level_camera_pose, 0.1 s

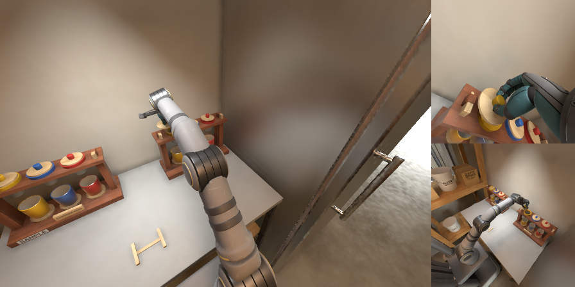R -236 393 660, -6 98 20, -29 -21 93, 15, tips 12 26 104, 20 53 105, 6 54 104. Base. Camera 710, 0 62 78, 100 0 0
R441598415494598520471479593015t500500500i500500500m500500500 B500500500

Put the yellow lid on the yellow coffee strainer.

R447604424494598521470478593000t500507498i499496499m500497499
